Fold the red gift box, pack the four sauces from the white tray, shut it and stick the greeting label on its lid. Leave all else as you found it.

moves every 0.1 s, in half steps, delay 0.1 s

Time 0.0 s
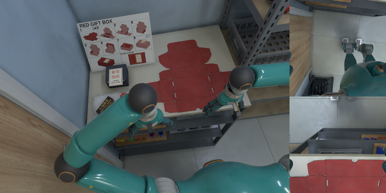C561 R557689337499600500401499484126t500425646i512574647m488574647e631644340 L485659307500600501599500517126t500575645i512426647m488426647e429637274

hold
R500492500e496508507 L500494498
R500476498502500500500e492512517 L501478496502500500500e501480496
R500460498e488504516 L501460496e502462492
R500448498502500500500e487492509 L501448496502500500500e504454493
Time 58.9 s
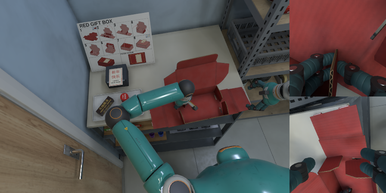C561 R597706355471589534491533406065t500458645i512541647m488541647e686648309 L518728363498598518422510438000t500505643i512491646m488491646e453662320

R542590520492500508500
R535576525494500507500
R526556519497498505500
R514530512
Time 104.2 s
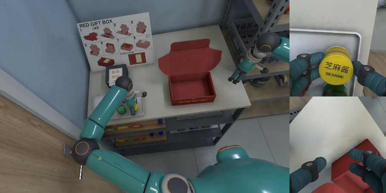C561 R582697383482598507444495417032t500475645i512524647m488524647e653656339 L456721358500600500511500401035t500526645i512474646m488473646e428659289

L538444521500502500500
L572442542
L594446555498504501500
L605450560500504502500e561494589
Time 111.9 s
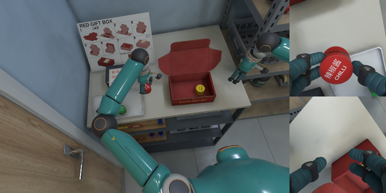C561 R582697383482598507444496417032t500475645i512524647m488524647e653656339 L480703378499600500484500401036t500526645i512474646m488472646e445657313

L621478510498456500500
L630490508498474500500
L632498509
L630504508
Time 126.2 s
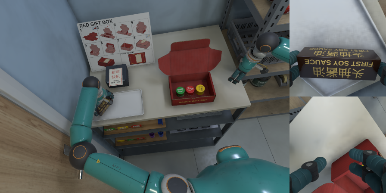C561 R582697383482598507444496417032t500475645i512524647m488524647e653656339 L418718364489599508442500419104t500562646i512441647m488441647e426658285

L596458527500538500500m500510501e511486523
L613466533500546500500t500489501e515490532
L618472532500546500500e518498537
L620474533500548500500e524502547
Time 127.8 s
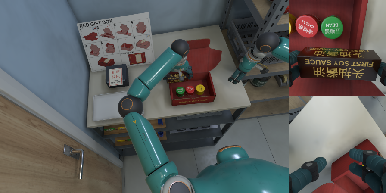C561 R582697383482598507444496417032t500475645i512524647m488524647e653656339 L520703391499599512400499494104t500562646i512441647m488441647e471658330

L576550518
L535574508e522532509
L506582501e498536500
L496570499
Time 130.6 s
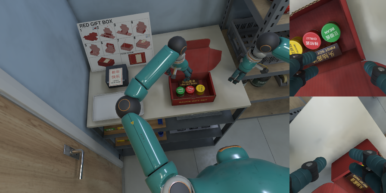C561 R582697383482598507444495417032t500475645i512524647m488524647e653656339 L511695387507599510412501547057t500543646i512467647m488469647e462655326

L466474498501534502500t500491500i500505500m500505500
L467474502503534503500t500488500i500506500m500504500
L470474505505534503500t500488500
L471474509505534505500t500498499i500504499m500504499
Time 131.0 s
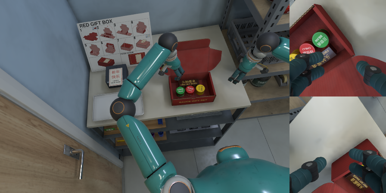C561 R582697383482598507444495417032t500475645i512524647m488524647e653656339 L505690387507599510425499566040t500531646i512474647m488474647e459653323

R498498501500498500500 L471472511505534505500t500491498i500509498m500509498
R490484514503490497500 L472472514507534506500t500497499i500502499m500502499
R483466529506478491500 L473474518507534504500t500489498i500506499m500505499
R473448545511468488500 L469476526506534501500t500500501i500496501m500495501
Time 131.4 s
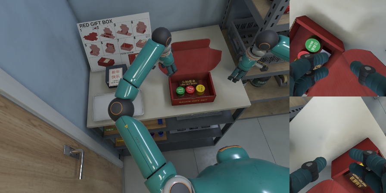C561 R580693386484598508452499412032t500475645i512524647m488524647e649654341 L499683390506599512445493583029t500525644i512479646m488479645e459650323

R466438558513460487500 L469480534503532497500
R465442570510460492500 L474486547500526492500
R471458579503464503500 L478494556498518489500
R480480582501474515500 L483500554504510491500
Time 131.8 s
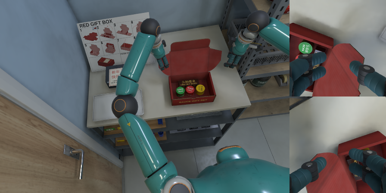C561 R573681401486599509479506402032t500475645i512524647m488524647e630647344 L493680400514598510462496592033t500526645i512475646m488475646e466648326

R487496579501484523500 L489502547511506490500
R491504572506490526500 L488502540513502491500
R493506562514494526500 L489502536516500492500
R498506545516498520500 L493502527514498495500
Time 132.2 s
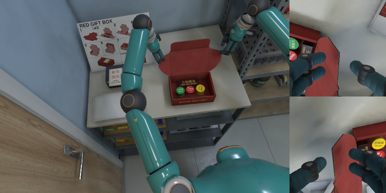C561 R571681416468594511487507401032t500475645i512524647m488524647e620648345 L491681409522596518464490593034t500526645i512475646m488475646e470649328

R499504522510500511500 L497500512507498498500
L500498502
hold
hold
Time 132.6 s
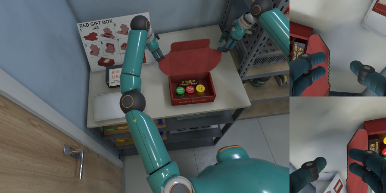C561 R570682419464592515487511401032t500475645i512524647m488524647e622650346 L490681411523595522463488592034t500526645i512475646m488475646e469649328

hold
hold
R503500497
hold
hold
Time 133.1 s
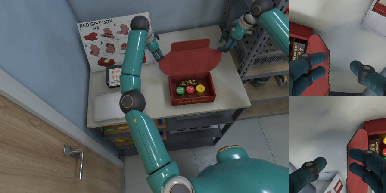C561 R571682419464592515487511401032t500475645i512524647m488524647e623650346 L490681411523595521463488592034t500526645i512475646m488475646e469650328

hold
R496520491494498499500 L506522491494502501500e500502502
R494540482488494497500t500504500i500496500m500495500 L512542484485502501500t500496500i500504500m500504500
R491550479484494496500t500505500i500495500 L512550482484502500500t500495500i500505500
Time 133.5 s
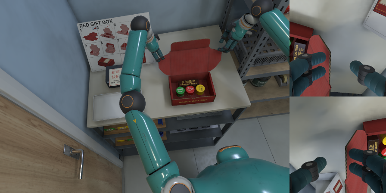C561 R570685417465593512488508401032t500475645i512524647m488524647e622652346 L491684409523596518464491593034t500526645i512475646m488475646e469651328

R491546479487496495500t500505500i500495500m500494500 L512548482484504498500t500495500m500505500
R490540481489496495500t500505500i500495500m500494500 L510542484486504497500t500495500i500505500m500505500
R494534484490496498500t500505500i500495500m500494500 L508534485490502498500t500495500i500505500m500505500
R496522491494498499500t500505500i500495500m500494500 L506520491t500495500i500505500m500505500
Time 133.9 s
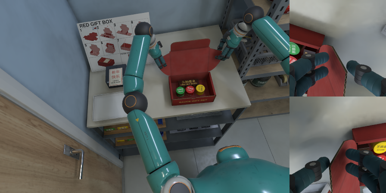C561 R568694413467594502492499400019t500481645i512518647m488517647e620656347 L494694405524597507466502594022t500520645i512481647m488481646e470655329

R498510493497502497500t500505500i500495500m500494500 L503512495498498501500t500495500i500505500m500505500
R498502491496512493500t500505500i500495500m500494500e498490500 L503502495497490505500t500495500i500505500m500505500
R498498489493524488500t500505500i500495500m500494500e494484499 L505496489494478509500t500495500i500505500m500505500
R496490483492536484500t500505500i500494500m500494500e496484499 L508492485493464513500t500495500i500505500m500505500
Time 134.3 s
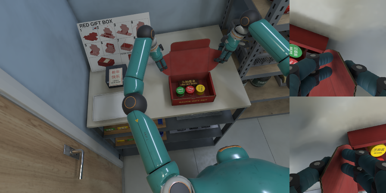C561 R568696411472596500483495402006t500488646i512512647m488510647e619655346 L495696403520598505458504590009t500513645i512487647m488487647e469656329

R495490478493546480500t500501500i500494500m500499500 L510494482492456515500t500501500i500505500m500505500
R492490475494552480500i500494500m500499499 L513492479495454513500t500501500i500505500m500505500
R490492473498552483500t500505498i500499499m500495498 L514492477497454512500i500505500m500499500
R487492470503554488500t500509496i500498498m500492497 L514494477500452508500t500496499i500501500m500501500
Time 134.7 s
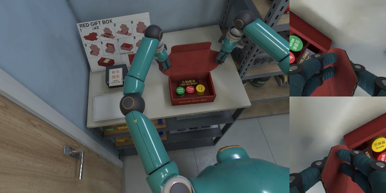C561 R567694406485599503452495413005t500486647i512506647m488510648e620653346 L497694400509599506432501574006t500515646i512492647m488491647e466654327

R487494470506556491500t500513495i500496497m500490497 L518494476504450507500t500492497i500502499m500503499e478490489
R485496470508556494500m500490496 L521496474509450506500t500488495i500503497m500506497e475490486
R483498469511556496500 L523500473512450503500t500488495i500504497m500507497
R481500469516556500500t500510496m500490496e515488495 L523502473517450498500
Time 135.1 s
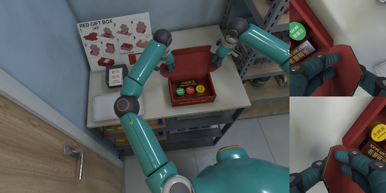C561 R564693400494599513420503440000t500489646i512503644m488509648e624651346 L500694394500599513410494544002t500513645i512496645m488491646e461653325

R481506469520558503500 L523504473521450497500
R481510469523558508500 L523508473524448493500t500492497
R479514468526556512500 L523514475527450490500i500502499
R480516473531556516500 L524518475532452487500
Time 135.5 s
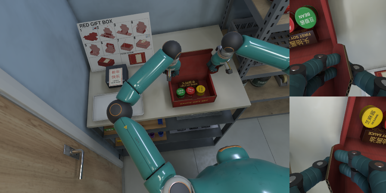C561 R560694393500595530402507479000t500489646i512503644m488508647e627650345 L504694389495595530400493505000t500511645i512496644m488493646e454654320

R481520477535552519500 L522522477536454486500i500503499
R489524477539532516500 L514528477541472491500
R498528475545512509500 L506532475544490498500t500493498i500504499
R502528476546502505500 L502534474545498502500
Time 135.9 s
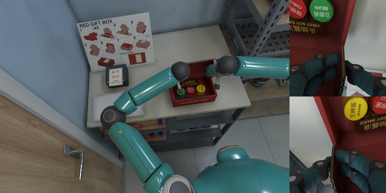C561 R557699387502580559401496509000t500490646i512504645m488508647e630654345 L508699383490581559402504479000t500510645i512496644m488493646e447659315

R502530476545500502500 L499538477545500502500
R503530480545496501500e500518502 L496540481544506506500
R504528482544490498500e500518502 L495540485541510510500
R507520489530488495500t500508496i500496498m500492497 L494532490528512511500
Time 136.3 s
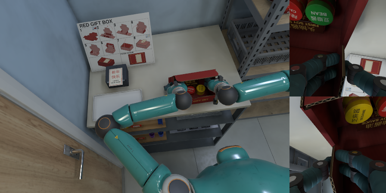C561 R557705383500559581400493504000t500490646i512504645m488508647e630658346 L508704379490559580402506483000t500510645i512496645m488492646e442667310

R507510496514488491500 L493520496514512510500
R504502501508492494500 L492512500506508508500t500495498i500506497
hold
hold
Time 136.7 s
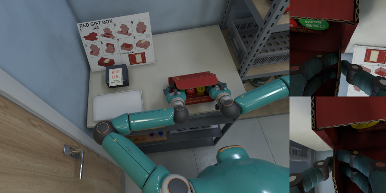C561 R558707382496550587400498496000t500490645i512505645m488508647e631659346 L508706378494549587400503491000t500509645i512494645m488492646e440669307

R502498500 Lt500496498i500508496
Rt500505498m500494497 Lt500494497i500510495m500507497
Rt500502499i500498499m500498499 Lt500487494i500515493m500512495
R502498500t500499500i500501500m500501500 Lt500482491i500518491m500515493
R503494497t500498500i500502500m500502500 Lm500515493
R502494490498500500500t500496500i500503500m500503500 Li500519490m500515493
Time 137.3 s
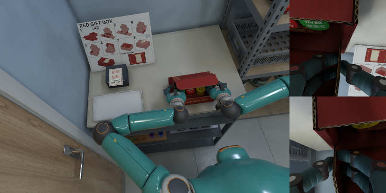C561 R558706381496550587400498497003t500489645i512508646m488511648e631659346 L508706378494549587400503492000t500508644i512494645m488493646e440669307

R507498471494496501500t500495500i500503500m500504500
R514504452490494500500t500492500i500510500m500510499
R515506444490492500500i500510501m500508499
R516504450490492500500t500498500i500506501m500503499
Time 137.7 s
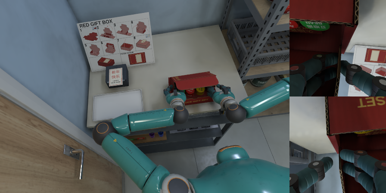C561 R560707372492555583400497492017t500482645i512515646m488518647e635659345 L508706377494549587400503492000t500508644i512494645m488493646e440669307

R530496470488492497500t500492500i500510501m500508500e539480491
R547488495487490493500t500484500i500516500m500515500
R567480506484488490500t500477500i500523500m500523500
R578470508480484487500t500474500i500527500m500526500
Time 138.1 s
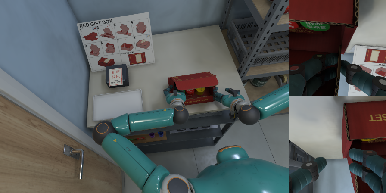C561 R571704369489563577401500485046t500467646i512531647m488531647e648653341 L508706377494549587400503492000t500508644i512494645m488493646e440670307

R562454509478472478500t500473500i500528500m500528499
R535438510476460470500i500522500m500522499
R510430511477454466500t500487499m500513499 Lt500483491i500520489
R496430509478452464500t500494500
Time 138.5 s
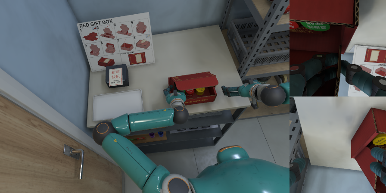C561 R580692370484578561410515458101t500441646i512559647m488559647e663639329 L508706377494549587400503491000t500508644i512495645m488493646e440669307

R492430508478452464500t500497500
R490430508480452464500
R482438506482450465500e459460507
R474454504484448465500
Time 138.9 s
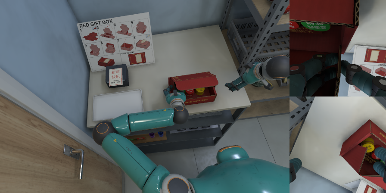C561 R577677372488590542438526426105t500438646i512561647m488560647e657630329 L508706377494549587400503491000t500508644i512495645m488493646e440669307

R456482504489448469500
R436510503494446472500
R425524503498444473500
R424528500500444475500 L495506503498500501500
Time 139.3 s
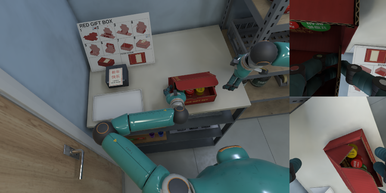C561 R565677372493594533479531407105t500438646i512561647m488560647e641629336 L508706377494549587400503491000t500508644i512495645m488493646e440669307

R424528498499452479500
R429526497498462483500e424504515 Lt500484492i500521488
R439522496498478491500
R446518493499492498500
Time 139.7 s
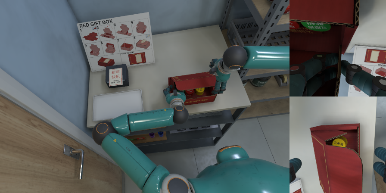C561 R548683371496596529511530405105t500438646i512561647m488560647e625631340 L508706377494549587400503492000t500508644i512495645m488493646e440669307

R452516493
R452516493498500500500 Lt500488494i500516491m500511495
R450516492 Lt500496498i500506497m500504498
R452516493498500500500 Lt500501500i500499500m500499500
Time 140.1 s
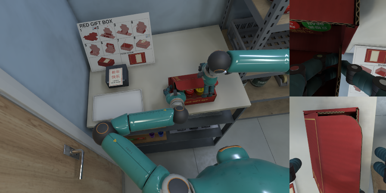C561 R539686370497596528511528405105t500438646i512561647m488560647e614633341 L508706377494549587400503492000t500509645i512495645m488493646e440669307

R461518491 Lt500502500i500498500m500498500
R470520487498500501500 Lt500503500i500497500m500497500
R484520488496500501500 Lt500504500i500496500m500496500
R496516491 Lt500510500i500488500m500488500
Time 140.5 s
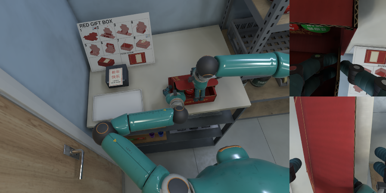C561 R532690367497596526511527404106t500437645i512561647m488560647e608635341 L507707378494550586400502491005t500512645i512491645m488490646e440669307

Li500488501
R501506496 Lt500507501m500492501
hold
Rt500503500 Li500498501
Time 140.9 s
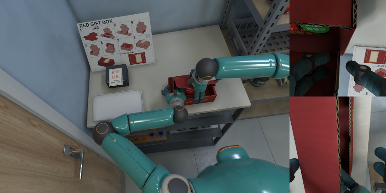C561 R532691366497596526511527404107t500436645i512561647m488560647e608636341 L507707378493550586400502491025t500521645i512480646m488479647e440669307

L500500498t500501500
Rt500503501 L501502488498498500500
L500502475496498499500
Rt500503501 L503502462494498499500
L503502451492498500500
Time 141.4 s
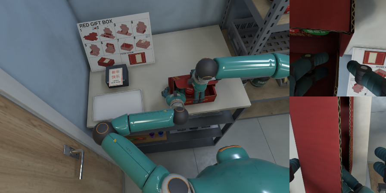C561 R532691366497596526511526404106t500437645i512561647m488560647e608636341 L507707374493552585401502490026t500522645i512479647m488479647e439669307

L502502447487494501500e504488507
Rt500504501e499494498 L504502450483490502500
L505502460481490504500
L503498470481494502500m500501500e511498513
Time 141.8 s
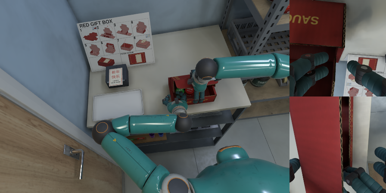C561 R532691366497596526511527404105t500438646i512561647m488560647e608635341 L508708362487561578401500484026t500522645i512479647m488479647e441667309

R500502500 L486498482486500497500t500496499i500503499m500504499e481538477
L469494493492508490500t500498500i500502500m500502500e457576438
L455490498495512488500t500495499i500504499m500504499e451570420
L453492499495512488500t500501500i500499500m500499500e452532418
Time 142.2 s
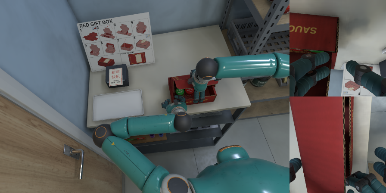C561 R532692366497596526511526404104t500439646i512561647m488560647e608635341 L502707359494569573401504488021t500519645i512481646m488482646e434679299

Rt500502500 L457488500495512488500i500500501m500499500e456496419
Rt500501500 L459488498495512488500t500502501i500499501e458474420
R500504500498500500500 L462492520492516484500
R499508498 L464492563482522471500
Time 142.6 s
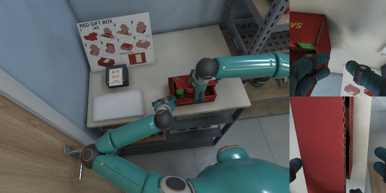C561 R532691366497597526511526404104t500439646i512561647m488560647e608635341 L495705359506572569401512497023t500521645i512480647m488481646e425675282

R499512498498500500500 L468486599476526461500
R499516498496500499500 L476486607478526462500
R499518498494500499500 L484492603480524464500
R499516496 L486494593483520467500
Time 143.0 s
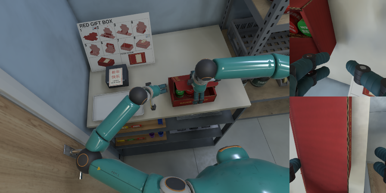C561 R532694366497597524511524404105t500438645i512561647m488560647e607637342 L489703382541576550410542512023t500521646i512480647m488481646e429677290

R499514496496502499500 L489496580486518472500
R499512496 L490498569487516476500
R499514498496500499500 L490500569487514478500
R499514498496500501500 L500504568489514479500
